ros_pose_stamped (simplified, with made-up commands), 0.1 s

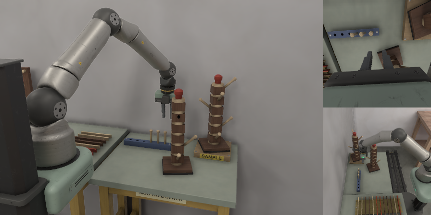R 598 -233 921, 8 0 -100, 2 -100 0, 26. Base. Camera -635 -524 1391, 92 24 -32, 25 -97 1
pose: {position: {x: 0.5984, y: -0.2329, z: 0.9209}, orientation: {x: -0.999, y: -0.009, z: -0.038, w: 0.002}}
gripper: {position: 0.0257}
base: {forward: 0.0000, left: 0.0000, turn_left: 0.000}

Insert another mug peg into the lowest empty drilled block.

pose: {position: {x: 0.6121, y: -0.2046, z: 0.8976}, orientation: {x: -0.994, y: 0.030, z: -0.108, w: -0.003}}
base: {forward: 0.0000, left: -0.0002, turn_left: 0.000}
